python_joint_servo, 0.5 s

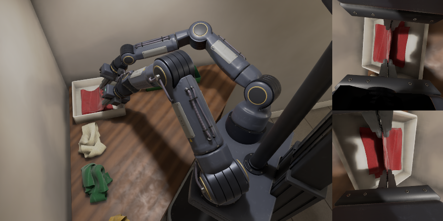R joints 12 73 46 60 -67 39 -96, 723 -27 68, 47 37 -80, 57 57 60, 2. L joints -37 63 -23 82 -62 26 26, 649 47 67, 62 18 -76, -57 -57 -60, 2. Torso joints 460. Base. Camera 97 521 889, 28 -55 -78, -87 -50 4
right.servo_j([0.204, 1.271, 0.806, 1.053, -1.169, 0.682, -1.669])
right.gripper.move(0.002)
left.servo_j([-0.639, 1.094, -0.410, 1.439, -1.078, 0.453, 0.451])
left.gripper.move(0.002)
torso.move(0.460)
base.move(0.000, 0.000, 0.000)

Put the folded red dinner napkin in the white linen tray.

right.servo_j([0.193, 1.286, 0.770, 1.038, -1.157, 0.755, -1.679])
right.gripper.move(0.004)
left.servo_j([-0.584, 1.103, -0.335, 1.437, -1.024, 0.440, 0.406])
left.gripper.move(0.004)
